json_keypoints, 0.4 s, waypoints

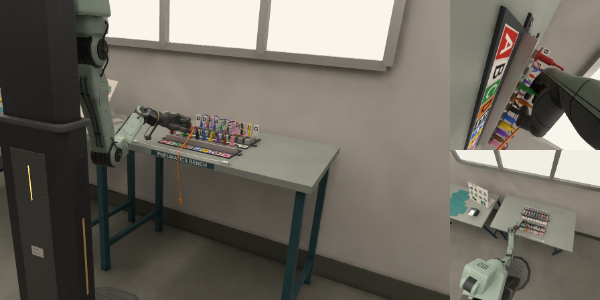R 672 -117 933, 17 -96 -23, 98 19 -6, 8, tips 22 37 129, 24 76 131, 8 52 91, -13 48 79. Base. Camera -900 -839 1400, 90 31 -31, 35 -94 7
{"arm": {"points": [651.7, -2.5, 961.1, 658.9, -120.0, 933.9, 685.9, -114.7, 932.2], "thumb": [22.1, 37.1, 128.7], "index": [23.9, 75.6, 130.9], "middle": [7.5, 52.0, 90.8], "ring": [-13.3, 48.4, 79.1]}, "base": [0.0, 0.0, 0.000]}

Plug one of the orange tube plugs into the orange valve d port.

{"arm": {"points": [654.1, -7.8, 973.4, 659.6, -122.9, 937.2, 686.2, -119.0, 938.9], "thumb": [22.1, 37.4, 128.3], "index": [24.0, 75.1, 131.0], "middle": [7.7, 52.8, 92.7], "ring": [-13.3, 48.5, 79.3]}, "base": [0.2, 0.0, 0.000]}
